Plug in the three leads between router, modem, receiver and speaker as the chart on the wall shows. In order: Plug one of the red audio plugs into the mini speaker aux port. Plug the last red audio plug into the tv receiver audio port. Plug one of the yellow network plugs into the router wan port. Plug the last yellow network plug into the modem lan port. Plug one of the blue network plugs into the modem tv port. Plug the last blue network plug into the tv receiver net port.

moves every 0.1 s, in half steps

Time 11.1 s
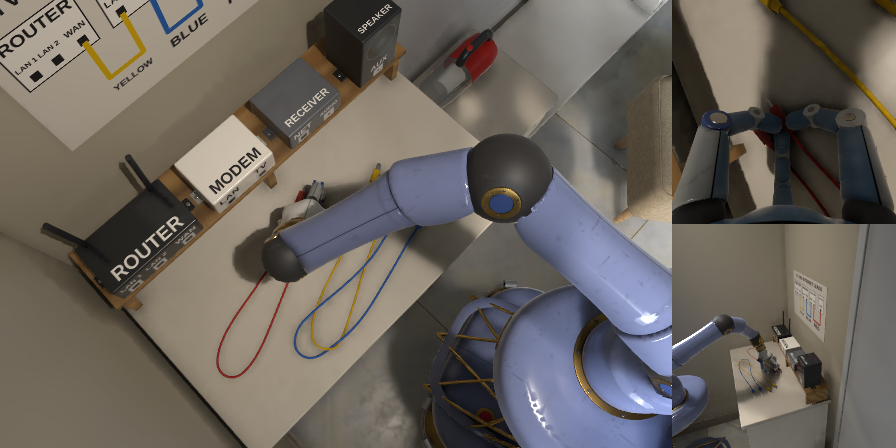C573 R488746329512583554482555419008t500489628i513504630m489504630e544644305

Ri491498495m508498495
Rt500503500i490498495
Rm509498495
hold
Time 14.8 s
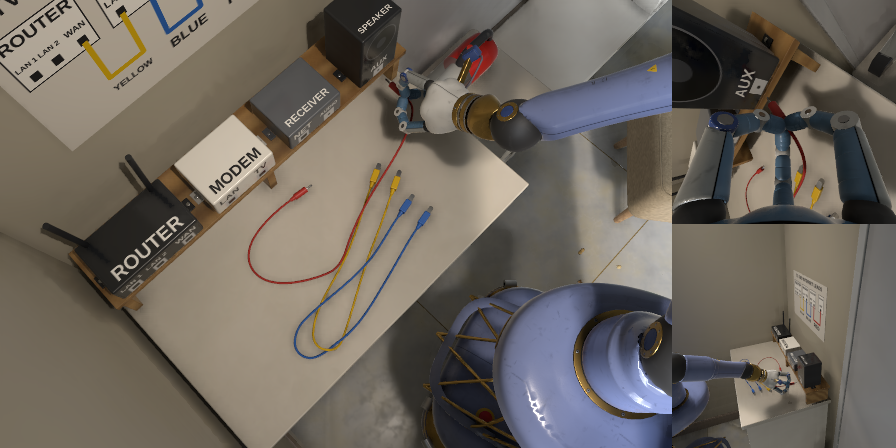C573 R527722374444562554544578456001t500493630i509504632m491504632e627635330

hold
hold
hold
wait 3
R498492507
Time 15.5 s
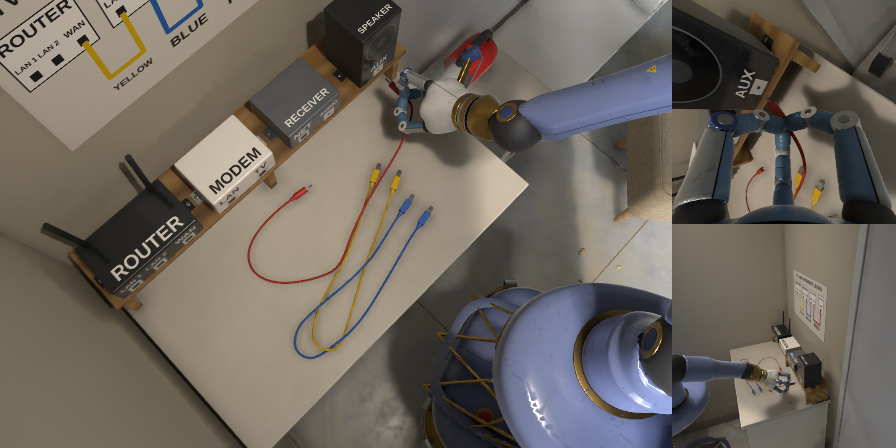C573 R527723374444562555544578456001t500493630i509504632m491504632e627636330

R498486515501498499500
R496488517
R494492514500498500500
R491498508
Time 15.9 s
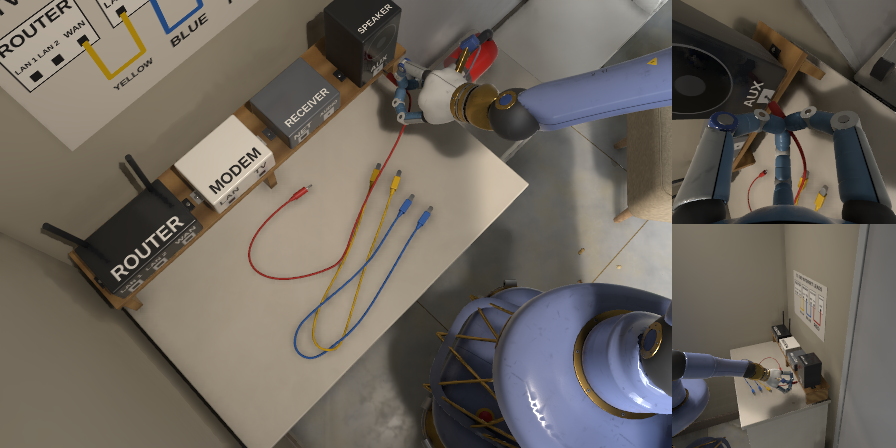C573 R526720378443562554545579457001t500493630i509504632m491504632e626634330

R490504504
R490508501
R491508502
R493504504
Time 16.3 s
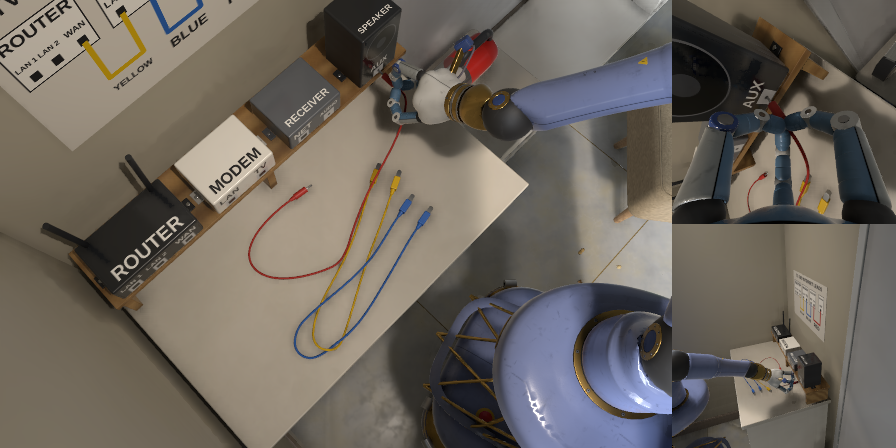C573 R524722378443562554545579457001t500493630i509504632m491504632e624635331

R494500505
R494498505
R495496507
hold
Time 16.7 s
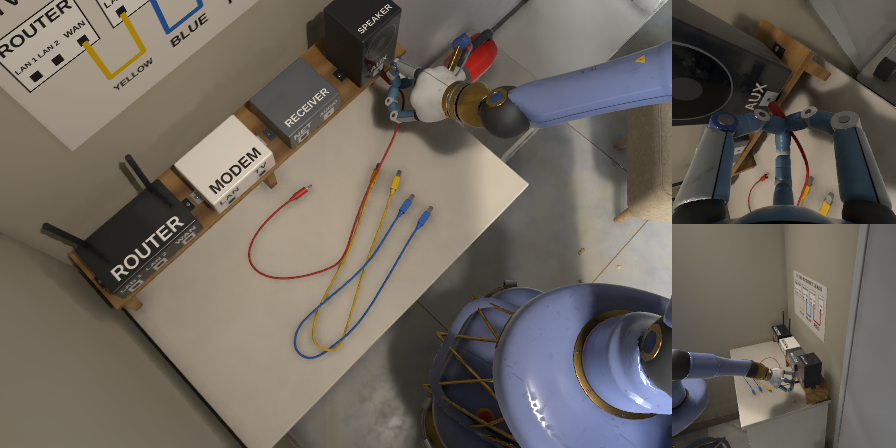C573 R523721379443562554545578457001t500494630i509504632m491504632e623635331

hold
hold
R492500509
R489498515
R486498515
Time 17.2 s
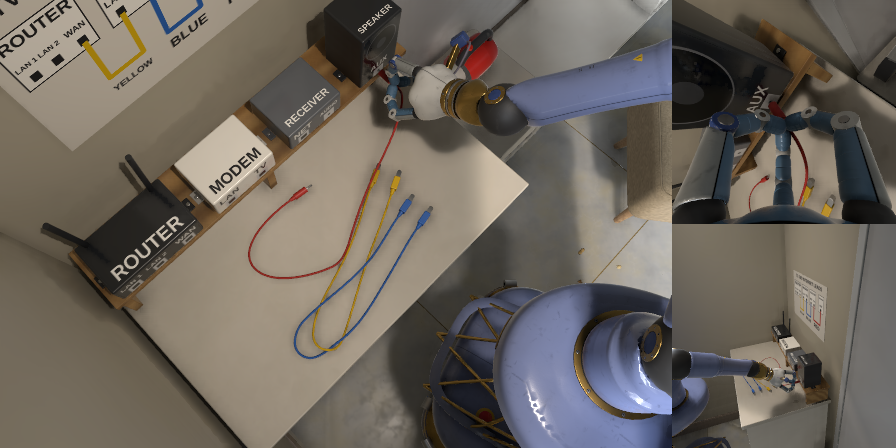C573 R522721380443562554545578457001t500494629i509505632m491504632e622635331

R485498516
R485498519
R486498520
R488500513
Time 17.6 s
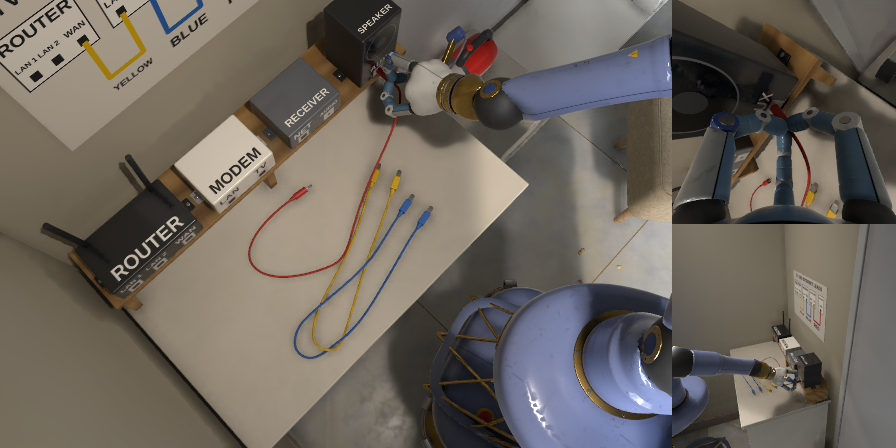C573 R521721382443562554545578457002t500495628i509506632m490506632e620634331

R487502509
hold
R493500507501500501500
R499500501
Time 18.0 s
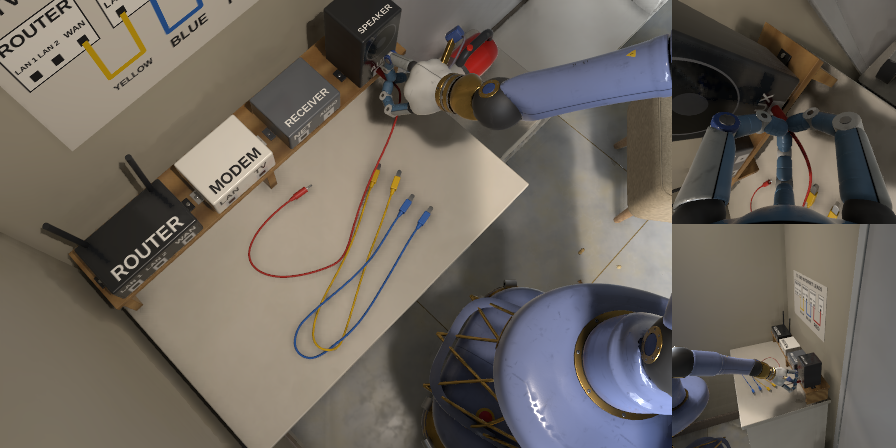C573 R520721382443562554545579457002t500496628i509507632m490506632e620635332

R506500495
R509502489
R511502488
hold
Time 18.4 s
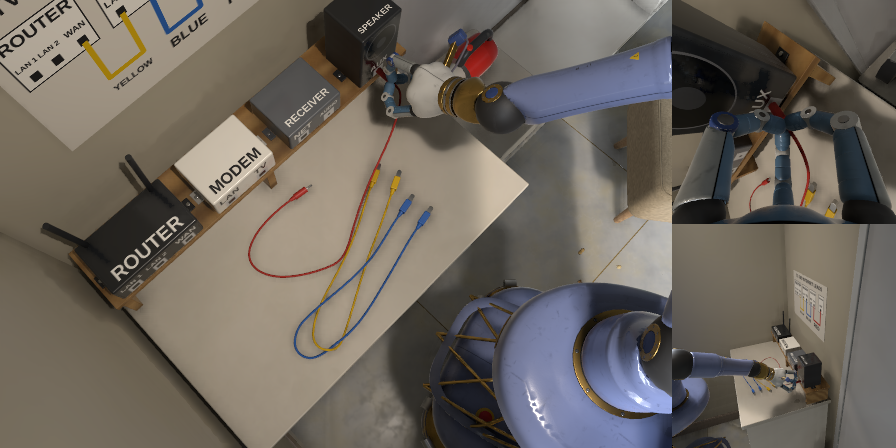C573 R522721381443561554545579458001t500494630i509504632m491503633e622635332

hold
R502500496
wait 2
R499500501
R496500504t500505498
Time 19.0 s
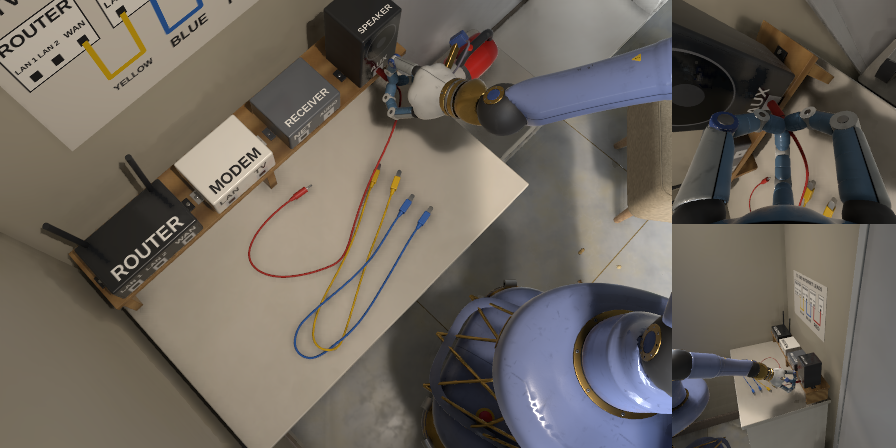C573 R522721380443561554545579458001t500494630i508504632m491503632e622635331

R497500503t500501499i494497494m507498494
R500500500t500493502i501501498m499502498
R503500497t500488503i507504500m494505500
R506498492t500494503i503502501m498503501
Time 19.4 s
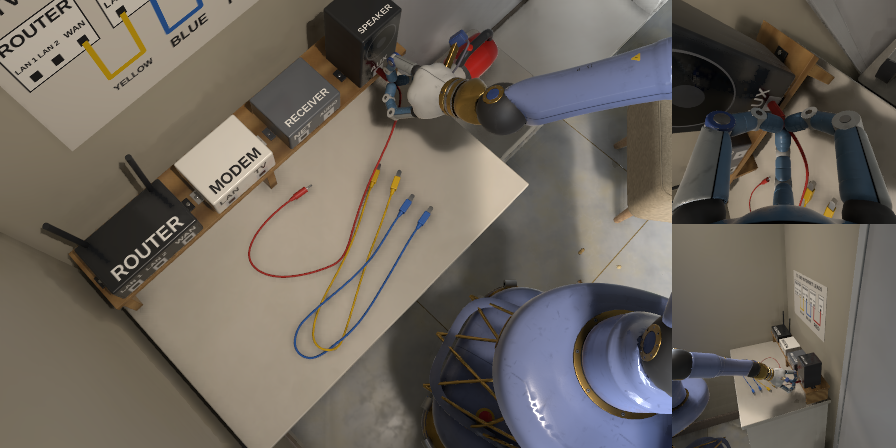C573 R522721380443562554545579458007t500488631i510505631m490505631e622635331

R520486480t500494502i507504502m494505502
R532476469t500493501i507504501m493504501
R538468464t500493500
R535472467
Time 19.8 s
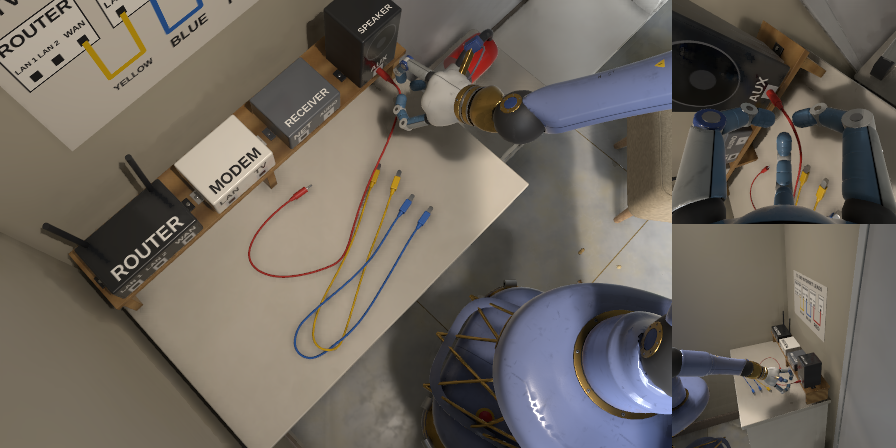C573 R528717375443561555544579458025t500479633i518510633m483510633e627630327

R521482479
hold
hold
hold
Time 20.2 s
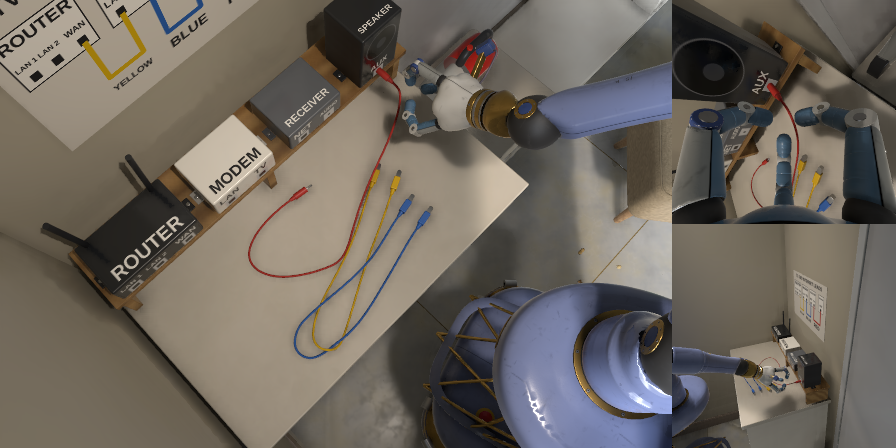C573 R530715372443562554545579458028t500478633i519511633m481511633e630627324

R514512498489516497500t500504500i497499500m503498500e486488496
R526526493479534492500t500506500i495498500m505497500e462474491
R528542486474548486500e432470493
R521552481473556481500t500504500i496497500m505497500e411478502
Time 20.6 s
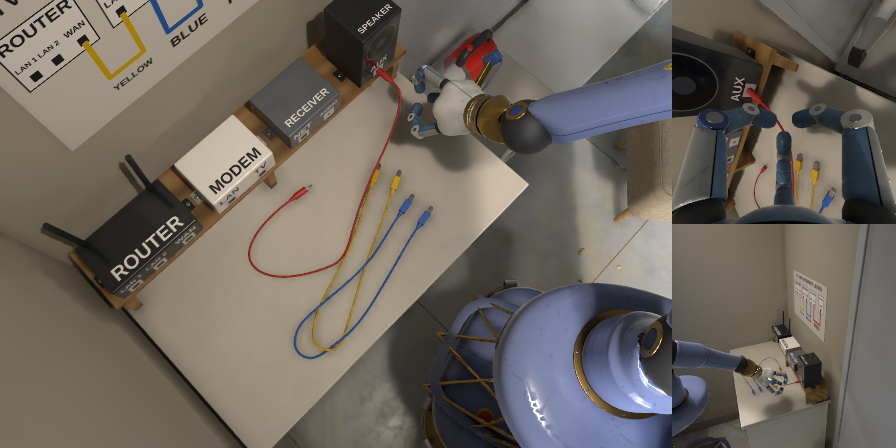C573 R535720371458571557538571440019t500483633i515509633m485509633e623624323

R506550473476562476500t500503500i496497500m505497500e390494512
R488542465483564472500t500504500i496497500m505497500e374512518
R460524452492562470500t500504500i495498500m504498500e359528516
R438506445499560472500t500504500i496498500e350538505
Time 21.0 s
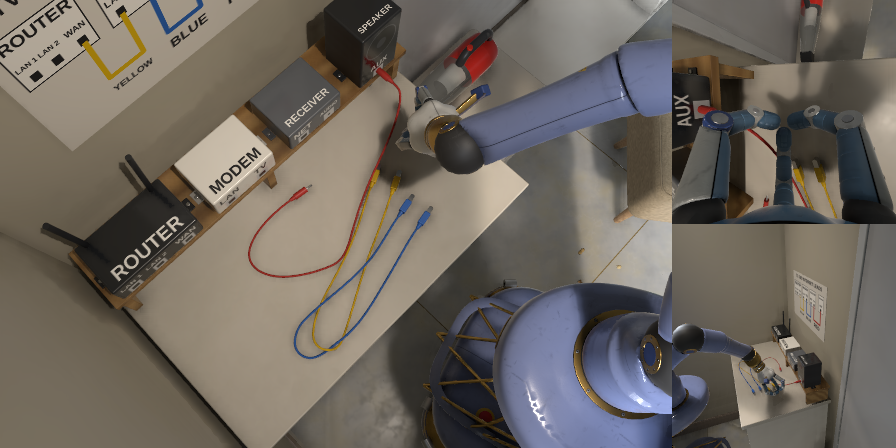C573 R535729365491581558519558421010t500487633i511506633m490506633e599626326

R419492439505552479500t500502499i497498498m504498498e352542493
R407484438509544486500t500502500i499499500m501500500e362544481
R402484438512536492500e373546471
R400488439513528497500m499500500e383548462
